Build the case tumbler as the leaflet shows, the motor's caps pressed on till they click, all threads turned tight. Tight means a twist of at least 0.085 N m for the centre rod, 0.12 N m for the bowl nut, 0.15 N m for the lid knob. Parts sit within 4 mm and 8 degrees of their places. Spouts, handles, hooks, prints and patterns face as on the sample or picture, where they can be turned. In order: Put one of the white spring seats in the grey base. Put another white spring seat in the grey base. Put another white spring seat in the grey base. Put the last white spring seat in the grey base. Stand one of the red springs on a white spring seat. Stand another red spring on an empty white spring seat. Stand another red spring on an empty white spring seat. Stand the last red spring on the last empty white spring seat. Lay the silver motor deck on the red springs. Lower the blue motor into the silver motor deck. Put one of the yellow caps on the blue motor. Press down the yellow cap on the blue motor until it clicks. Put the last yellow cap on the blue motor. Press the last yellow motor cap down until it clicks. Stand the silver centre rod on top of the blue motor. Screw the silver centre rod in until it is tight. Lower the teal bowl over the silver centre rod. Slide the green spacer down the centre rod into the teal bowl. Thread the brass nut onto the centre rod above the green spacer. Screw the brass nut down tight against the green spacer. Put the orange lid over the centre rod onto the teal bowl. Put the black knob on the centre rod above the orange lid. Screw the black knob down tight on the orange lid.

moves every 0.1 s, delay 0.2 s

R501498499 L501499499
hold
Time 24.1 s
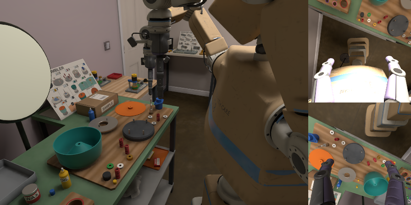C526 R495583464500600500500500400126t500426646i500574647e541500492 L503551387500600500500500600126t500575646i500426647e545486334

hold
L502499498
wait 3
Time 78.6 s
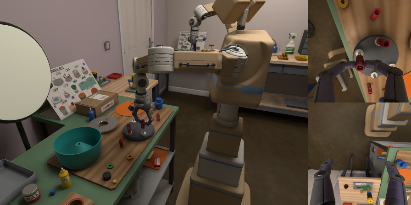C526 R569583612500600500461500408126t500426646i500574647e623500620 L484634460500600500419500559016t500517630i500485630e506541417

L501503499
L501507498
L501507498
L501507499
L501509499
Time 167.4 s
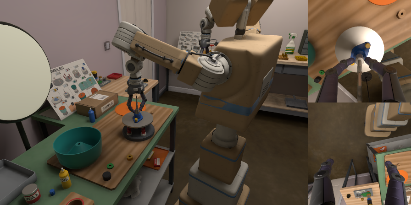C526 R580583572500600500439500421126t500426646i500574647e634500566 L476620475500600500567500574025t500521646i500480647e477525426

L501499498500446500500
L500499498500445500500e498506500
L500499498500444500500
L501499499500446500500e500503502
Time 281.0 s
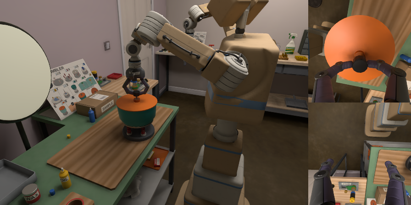C526 R555583577500600500461500408126t500426646i500574647e609500585 L476600475500600500400500509028t500523629i500479630e500516427

hold
hold
L502500499
L502502499
L502505499
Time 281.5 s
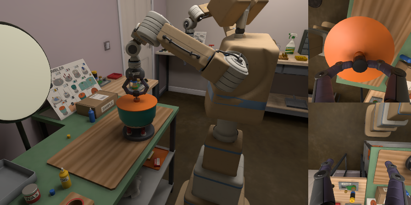C526 R555583577500600500461500408126t500426646i500574647e609500585 L476600475500600500400500509028t500523629i500479630e500516427

L501507498
L501506498
L501504498
L501502498
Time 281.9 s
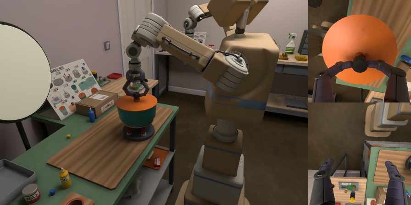C526 R555583577500600500461500408126t500426646i500574647e609500585 L476603475500600500400500509028t500523629i500479630e499518427

hold
hold
L501499498500508500500i500510496
L501499498500518500500i500509497
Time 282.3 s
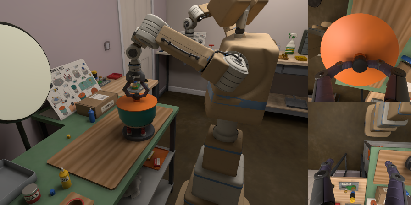C526 R555583577500600500461500408126t500426646i500574647e609500585 L476604475500600500400500510028t500523629i500479630e499519427

L501499498500532500500t500494498
L501499499500545500500i500508498
L501499498500550500500t500495498
L501499498500552500500
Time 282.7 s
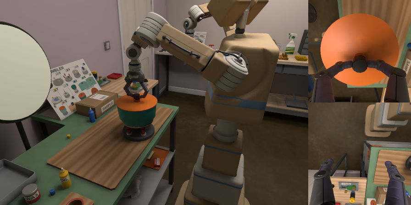C526 R555583577500600500461500408126t500426646i500574647e609500585 L476604475500600500415500552028t500523629i500478630e500517427

L501499498500552500500
L501499498501551500500i500508497e500500501
L501500498501551500500
L501500498500551500500e499503502
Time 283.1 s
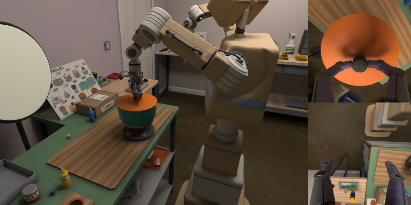C526 R555583577500600500461500408126t500426646i500574647e609500585 L476604475500600500476500597028t500523629i500478631e502514428

L501499499500552500500e498505503
L501499499500552500500e498505502
L501499499500551500500
L501499498500551500500
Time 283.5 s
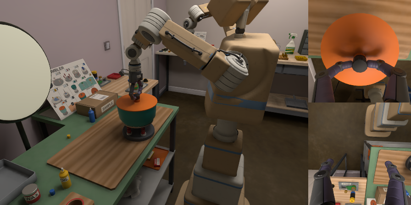C526 R555583577500600500461500408126t500426646i500574647e609500585 L476604475500600500551500586028t500523629i500478630e502515428

L501499498500551500500
L501499499500548500500
L501499499501530500500
L501499498501511500500
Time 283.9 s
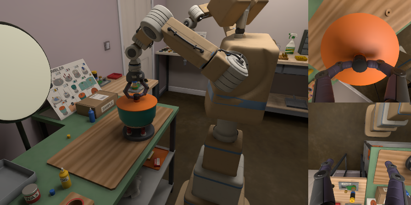C526 R555583577500600500461500408126t500426646i500574647e609500585 L476604475500600499596500529028t500523629i500478630e504511429

hold
hold
Lt500496499i500506498
Lt500499500i500502500
Lt500501500i500499500
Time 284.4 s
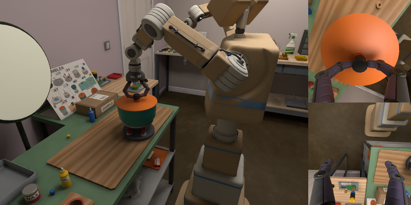C526 R555583577500600500461500408126t500426646i500574647e609500585 L476604475500600500598500519029t500523629i500478631e504511429

L501500498500497500500t500503500i500497500
L501500498500478500500
L501499499500458500500
L501499499500448500500
L501499498500447500500i500499500
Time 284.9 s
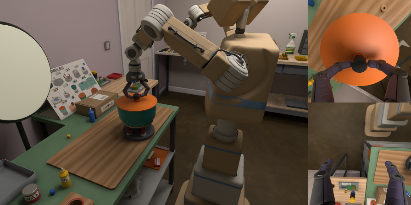C526 R555583577500600500461500408126t500426646i500574647e609500585 L476604475500600500587500549034t500526629i500475631e503513428

L501499498500446500500
L501499498500447500500
L501499498500446500500t500500501
L501499499500446500500
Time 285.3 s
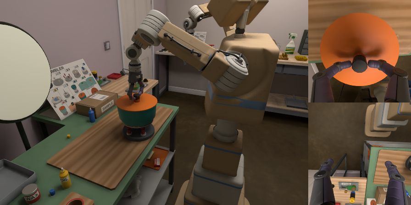C526 R555583577500600500461500408126t500426646i500574647e609500585 L476604475500600500525500597035t500526629i500474631e500517427

L501499499500447500500e497507502
L501499498500447500500
L501499498500447500500e500502503
L501499498500447500500e502499504
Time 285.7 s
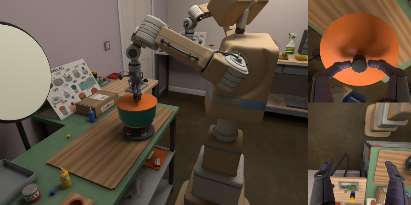C526 R555583577500600500461500408126t500426646i500574647e609500585 L476604475500600500447500585035t500526630i500474631e498520426

L501498498500446500500e501500502
L501499498500446500500e501501503
L501499498500446500500e501501503
L501499499500447500500e500502503
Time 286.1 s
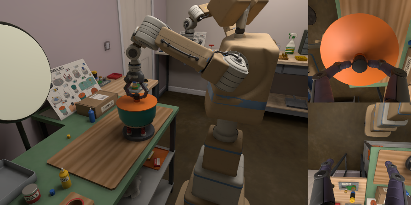C526 R555583577500600500461500408126t500426646i500574647e609500585 L476604475500600500402500520035t500526630i500474631e498520426

L501499499500447500500e500501503
L501499498500446500500e501500503
L501499498500446500500
L501499498500446500500e500502502
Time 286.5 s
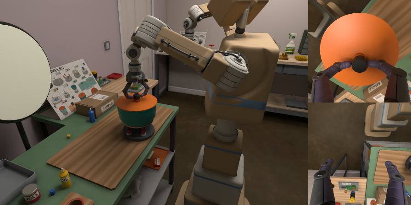C526 R555583577500600500461500408126t500426646i500574647e609500585 L476604475500600500417500444035t500526630i500474631e499519427

L501499498500447500500e501500502
L501498498500446500500e501500502
L501499499501445500500e501500502
L501499499501446500500
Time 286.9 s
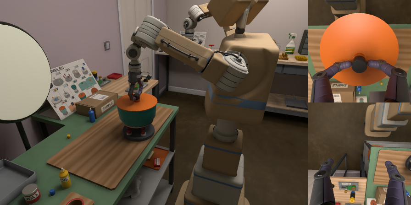C526 R555583577500600500461500408126t500426646i500574647e609500585 L476604475500600499483500401035t500526630i500474631e498520427

L501499498500446500500e500502502
L501499498500450500500t500495500i500505500e501500503
L501498498500469500500
L501499498500489500500i500505500
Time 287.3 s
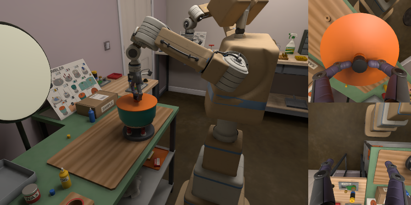C526 R555583577500600500461500408126t500426646i500574647e609500585 L476604475500600500557500418034t500525630i500475631e499520427

Lt500501499i500502499
Lt500499498i500505497
Lt500497498i500508496
L501499498500504500500t500495498
L501498498500524500500t500495498i500508497
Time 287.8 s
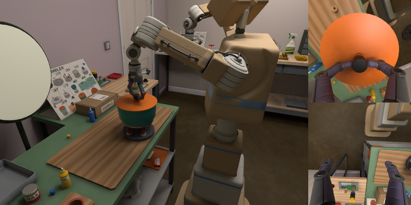C526 R555583577500600500461500408126t500426646i500574647e609500585 L476604475500600500565500424030t500524630i500477630e498520427

L502498498501544500500t500495498
L501499498501553500500i500508497e506490503
L501499498500555500500
L501498498500555500500
